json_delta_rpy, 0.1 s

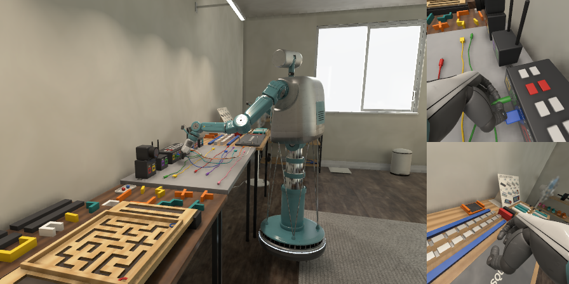R 541 -235 188, 33 27 -90, 64 -77 0, 9, tips 18 30 106, 18 64 108, 6 43 74. L 517 608 31, 62 -10 -78, 42 -80 44, 1, tips 17 -35 106, 19 -55 108, 6 -46 62. Base. Camera -670 1859 436, 59 -79 -18, -80 -59 0

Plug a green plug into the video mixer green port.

{"left": {"position": {"x": 1.3, "y": 0.3, "z": 0.2}, "rotation": {"roll": 0.3, "pitch": -0.4, "yaw": 0.7}, "grip": 0.00, "thumb": {"thumb_x": 0.6, "thumb_y": -2.6, "thumb_z": -2.4}, "index": {"index_x": 0.3, "index_y": 2.5, "index_z": -2.4}}}
